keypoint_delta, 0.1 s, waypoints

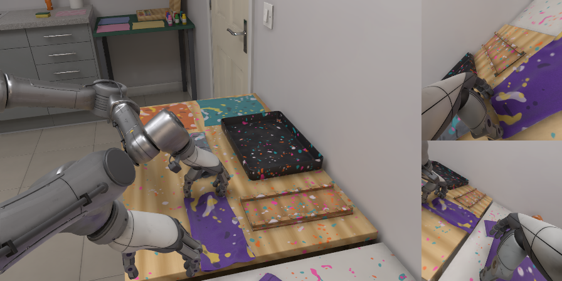R -107 494 446, -3 99 14, 97 0 22, 77, tips 11 4 134, 25 98 136, 6 98 135, -11 98 132. L -42 604 786, -14 98 10, -95 -10 -30, 72, tips 12 -8 134, 25 -97 135, 7 -95 135, -11 -91 132. Base. Camera 1427, -2 49 87, 100 4 0

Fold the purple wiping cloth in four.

R499500500499501499508499499t500500500i500499500m500500500r500500500 L501495500495498499503500503t500502500i500500500m500499500r500497500 B500500500
